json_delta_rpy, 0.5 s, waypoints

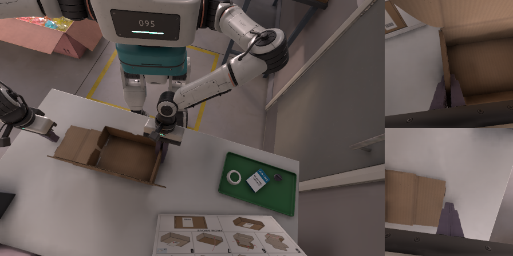R 412 -356 827, -1 -1 -100, -28 -96 1, 0. L 493 38 820, 40 -12 -91, -28 -96 0, 9. Base. Camera 682 66 1548, -40 13 -91, 5 99 12

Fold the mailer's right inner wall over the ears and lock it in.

{"right": {"position": {"x": 3.7, "y": 1.5, "z": -11.4}, "rotation": {"roll": 0.0, "pitch": 0.1, "yaw": 0.0}, "grip": 0.03}, "left": {"position": {"x": -0.1, "y": 0.2, "z": -7.7}, "rotation": {"roll": -0.1, "pitch": -0.2, "yaw": -0.4}, "grip": 0.00}, "base": {"forward": -0.5, "left": 0.0, "turn_left": 0.0}}
